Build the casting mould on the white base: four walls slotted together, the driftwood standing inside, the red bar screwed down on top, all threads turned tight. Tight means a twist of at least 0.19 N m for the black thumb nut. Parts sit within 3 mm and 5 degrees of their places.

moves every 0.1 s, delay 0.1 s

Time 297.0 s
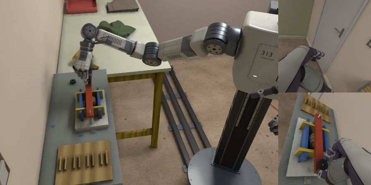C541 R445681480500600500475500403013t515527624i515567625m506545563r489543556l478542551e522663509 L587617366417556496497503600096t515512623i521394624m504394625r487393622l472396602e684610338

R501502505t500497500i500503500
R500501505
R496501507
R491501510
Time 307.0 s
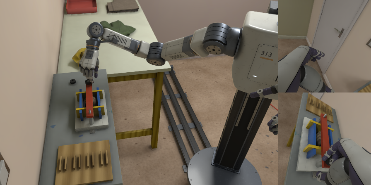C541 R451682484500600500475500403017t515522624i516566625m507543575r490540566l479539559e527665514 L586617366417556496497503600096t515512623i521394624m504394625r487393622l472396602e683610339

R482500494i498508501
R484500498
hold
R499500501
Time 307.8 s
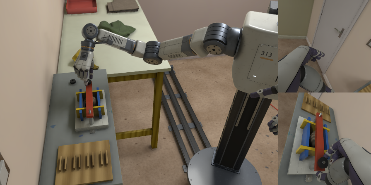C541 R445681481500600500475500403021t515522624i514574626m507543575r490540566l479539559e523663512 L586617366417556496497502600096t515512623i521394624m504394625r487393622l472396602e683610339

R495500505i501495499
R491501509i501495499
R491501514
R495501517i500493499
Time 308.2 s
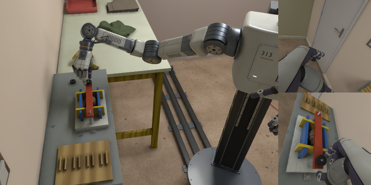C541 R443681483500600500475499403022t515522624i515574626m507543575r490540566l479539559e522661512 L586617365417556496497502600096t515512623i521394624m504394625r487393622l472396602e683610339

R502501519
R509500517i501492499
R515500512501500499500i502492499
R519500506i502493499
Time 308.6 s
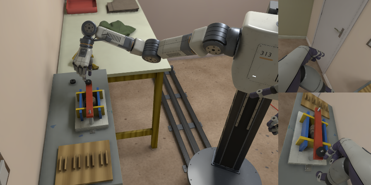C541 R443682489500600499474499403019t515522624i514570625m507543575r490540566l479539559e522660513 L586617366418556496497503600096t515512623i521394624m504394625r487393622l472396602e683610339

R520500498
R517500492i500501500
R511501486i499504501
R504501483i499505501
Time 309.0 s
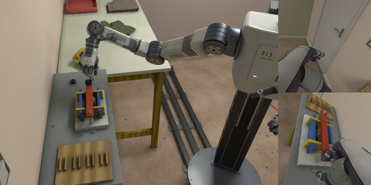C541 R450681489500600500475500403017t515522624i516566624m507543575r490540566l479539559e526664515 L586617366417556496497502600096t515512623i521394624m504394625r487393622l472396602e683610339

R497500483i499505501
R490499485i499506501
R485500489i499506501
R482500494i498507501
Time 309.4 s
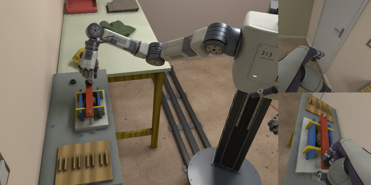C541 R450682483501600500475501403018t515522624i516568625m507543575r490540566l479539559e526665513 L587617366417556496497503600096t515512623i521394624m504394625r487393622l472396602e683610339

R485501498i498504500
hold
Ri499498499
hold
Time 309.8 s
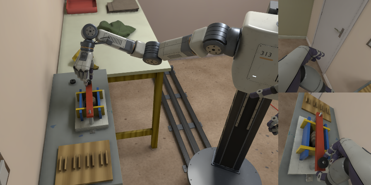C541 R445682481501600500475500403022t515522624i514575626m507543575r490540566l479539559e523663511 L586617366417556496497503600096t515512623i521394624m504394625r487393622l472396602e683610339

Ri500497499
R499499499t500504500i501499500
R498499496500500501500
R498498494t500504500
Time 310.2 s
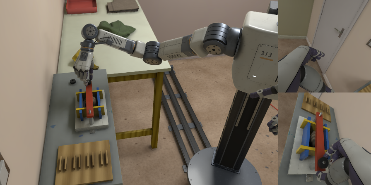C541 R445682481501600500475500403020t515524624i514575625m507543575r490540566l479539559e523663511 L586617366417556496497502600096t515512623i521394624m504394625r487393622l472396602e683610339

Rt500503500
Rt500503500
Rt500501500i500497500
Rt501508498i501490498m500500498r500501498l500500499
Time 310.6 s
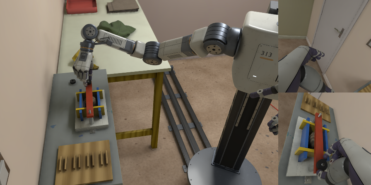C541 R445681480500600500475500403018t515526624i515574625m507543575r490540566l479539559e522663511 L586617366417556496497502600096t515512623i521394624m504394625r487393622l472396602e683610339

Rt501515495i502483496m500500497r500500497l501500497
R500500499499508500500t502520494i503482495m500500497r500500497
R500500499500522500500m500500497r500500497l501501497
R500499499500534500500t502520494i502484496m500500497r500500497
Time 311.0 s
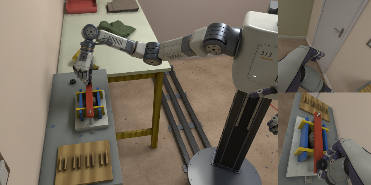C541 R445681480500600500469500405012t515528624i516567624m507543572r490540563l479539557e523663511 L586617366417556496497503600096t515512623i521394624m504394625r487393622l472396602e683610339

R500499499500539500500m500500497r500500497l500500498
R500499499500540500500m500500497r500500497l500500498
R500500499500539500500t504520494m500500497l500500498
R499500500500540500500m500500497r500501497l500501498
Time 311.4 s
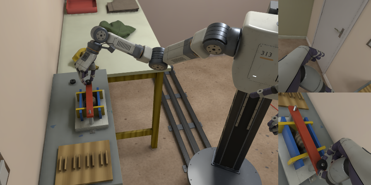C541 R445681480500600500427500432011t514528624i516566625m507543568r490540559l479540554e530671511 L586617366417556496497503600096t515512623i521394624m504394625r487393622l472396602e683610339

R499500500500540501500
R499500500500540501500t505521493m500501497l500501498
R499500500500539500500r499501499
R499500500500540500500
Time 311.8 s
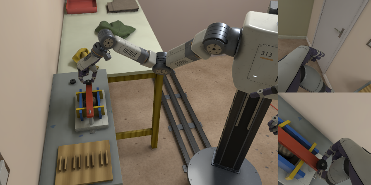C541 R445681480499600500403499477012t514528624i516566625m507544564r490541557l478541552e534676509 L586617366417556496497503600096t515512623i521394624m504394625r487393622l472396602e683610339

R499500500501540500500
R499500500501541500500m500501499r500502499l500501500e488499487
R499499500500540499500
R499500500500540499500
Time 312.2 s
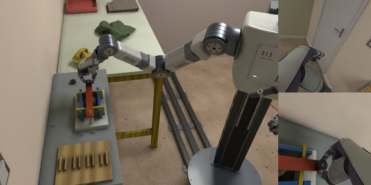C541 R445681480499600500404499529012t514529624i516566625m507545563r490543556l478542551e532678504 L586617366417556496497502600096t515512623i521394624m504394625r487393622l472396602e683610339

R499500501500540499500
R499499501501535499500t508520494
R500499501501525499500
R500499501501516499500
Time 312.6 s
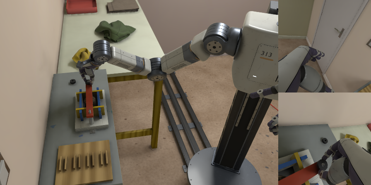C541 R445681480500600500429500570012t511529624i517566625m507545562r490543556l478542551e526677497 L586617366417556496497502600096t515512623i521394624m504394625r487393622l472396602e683610339

R500499502501512500500t511520493
R498498503500512501500e496511466
R499499502500512500500e498521438
R500500499500512499500i500488496e497516441
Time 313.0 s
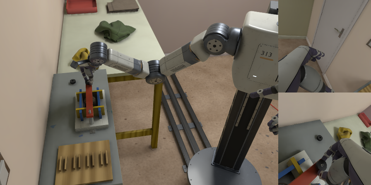C541 R445681480499600500441499581012t512527624i517564624m507545562r490543556l478542551e524677492 L586617366417556496497503600096t515512623i521394624m504394625r487393622l472396602e683610339

R500500499501515499500e494504455
R499500501501525499500t512522493e490496451
R500500501500535499500e486488437
R500500500500540499500e483480434
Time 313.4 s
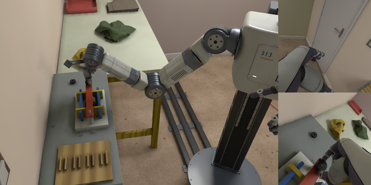C541 R445681480500600500463500593012t512528624i516565624m507545562r490543556l478542551e522681471 L586617366417556496497503600096t515512623i521394624m504394625r487393622l472396602e683610339

R500500499500535499500e485477448
R500500499501521499500t514521493
R499499500501509500500
R497500501
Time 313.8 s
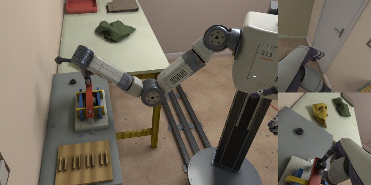C541 R446681480500600500500500600011t512530623i515566624m507545562r490543556l478542551e518675451 L587617366417556496497502600096t515512623i521394624m504394625r487393622l472396602e683610339

hold
R499501500
hold
hold
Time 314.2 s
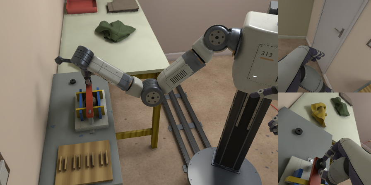C541 R446681479500600501501499600010t513530623i515566624m507545562r490543556l478542551e518675451 L586617366417556496497502600096t515512623i521394624m504394625r487393622l472396602e683610339

hold
Rt512518494i501488496
R496500501t506509498i501494499
R495499501t500499500i500501500e497496496
R495499502t500498500i500502500e497495494
Rt502496500i500504500
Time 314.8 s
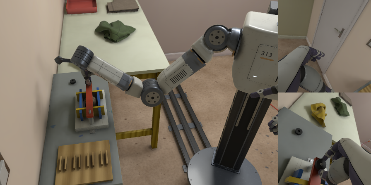C541 R446681480500600501501499600013t511528624i515567624m507545562r490543556l478542551e518675450 L586617366417556496497502600096t515512623i521394624m504394625r487393622l472396602e683610339

hold
Ri500501500
Ri500499500
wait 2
R500500500t501502499e500499495
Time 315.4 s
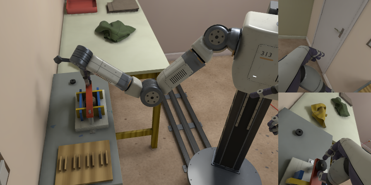C541 R445681480500600500501500600018t513524624i515569624m507545562r490543556l478542551e517674449 L586617366417556496497502600096t515512623i521394624m504394625r487393622l472396602e683610339

Re500498494
Rt501502499
hold
R500500500
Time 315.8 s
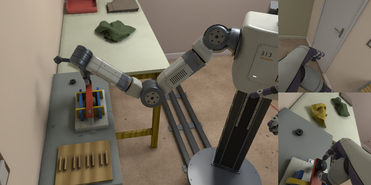C541 R445681480500600500501500600017t513525623i515569624m507545562r490543556l478542551e517673448 L586617366417556496497502600096t515512623i521394624m504394625r487393622l472396602e683610339

Rt501502500
R500500500500496500500t502499501i500501501m500498512r500497510l501497508
R500500500499480500500t503498502i500503501e511507486
R500501500499462500500t502497502e519510472
R500501499500452500500i500501500m499500502r500500502e522514475
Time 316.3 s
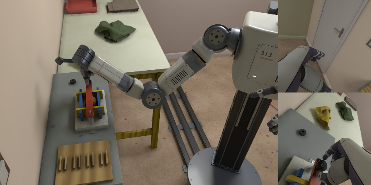C541 R445681480500600499485501599019t515523624i515571625m507543573r490540565l479539558e519674447 L586617366417556496497503600096t515512623i521394624m504394625r487393622l472396602e683610339

R500500499501449500500m499501501r500500501l500500501
R500500500501449500500t500500499
R500500502501450500500
R500500501500450500500
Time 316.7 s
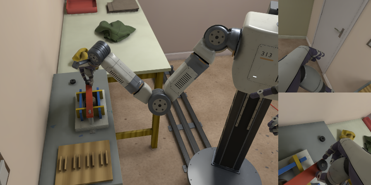C541 R445681480501600500427501569021t516522625i515572625m506544574r490540566l478539560e526680442 L586617366417556496497502600096t515512623i521394624m504394625r487393622l472396602e683610339

R500500500500449500500
R500500499500449500500
R500500500500454500500
R500500500499470500500
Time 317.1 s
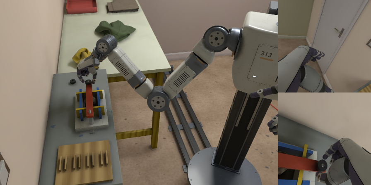C541 R445681480501600501400500509021t516522624i515572625m506544574r490540566l478539560e526683451 L586617366417556496497502600096t515512623i521394624m504394625r487393622l472396602e683610339

R500500500499487500500
hold
hold
Ri500499500
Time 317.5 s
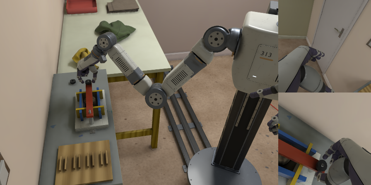C541 R445681480500600501400500491021t516522624i515572625m506544574r490540566l478539560e525683455 L586617366417556496497502600096t515512623i521394624m504394625r487393622l472396602e683610339

Rt500504500i500495500
R500501501
Ri500495500
Rt499498500i500495500
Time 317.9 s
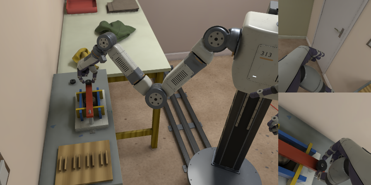C541 R445681480500600500400500491016t516525624i515568625m506544574r490540566l478539560e525683455 L586617366417556496497503600096t515512623i521394624m504394625r487393622l472396602e683610339

Rt499500500i500498500
R500500500500501500500t500508499i501491498m500500498r500500499l501500499
R500500500500507500500t501517496i502484495m500500497r500500497l501500497
R501500500500514500500t502521494i503479493m500500497
R500500500500518500500i503480493m500500497r500500497l501500497
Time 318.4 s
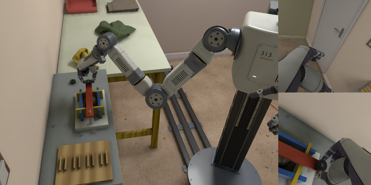C541 R445681480500600500400500496014t515526624i515565625m506544572r490540564l479539558e525683454 L586617366417556496497503600096t515512623i521394624m504394625r487393622l472396602e683610339

R500500500500520500500t502520494i503479492m500500497r500500497l501500497
R500500500500520500500t503520494i503479493m500500497
R500499500500520500500i503480493m500500497r500500497l500500498
R501499501500520500500t507521494m500500497r500500497l500500498
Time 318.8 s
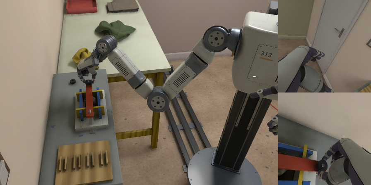C541 R445682480500600500402500522012t511527624i516564625m506544569r490540561l479539555e526683450 L586617366417556496497502600096t515512623i521394624m504394625r487393622l472396602e683610339

R501500501500519500500
R501499500500513500500t509520494m500500497r500501498l500501498
hold
Rt511520494m500500497r500501498
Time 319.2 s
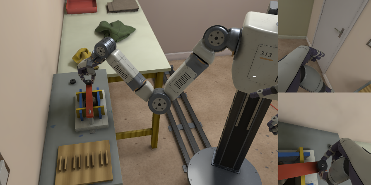C541 R445682480500600500409500541011t509528623i517564625m506544565r490540558l479540552e527683446 L586617366417556496497502600096t515512623i521394624m504394625r487393622l472396602e683610339

hold
Rt512520494m500501499r499501499l500501499
R501500500500504500500
R501500500500510500500
R501500500500515500500t513520494i501481494r500502499l500501500
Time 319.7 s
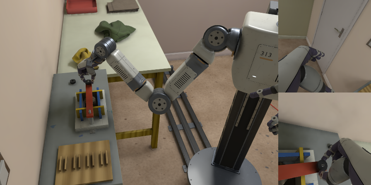C541 R445682480500600500409500542012t510528623i517564625m506545563r490541556l478541551e527683446 L586617366417556496497503600096t515512623i521394624m504394625r487393622l472396602e683610339

R500499500500517500500
R500499499500514500500
R501500500500509500500t515521494
R501500500
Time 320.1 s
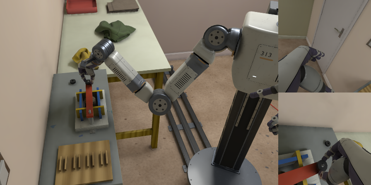C541 R445681480500600499419500558012t510528623i516564625m506545563r490543556l478542551e527681444 L586617366417556496497503600096t515512623i521394624m504394625r487393622l472396602e683610339

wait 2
Rt509511498i501490497
Rt499500500i500499500
Rt500498500i500502500
Rt501496500i500504500
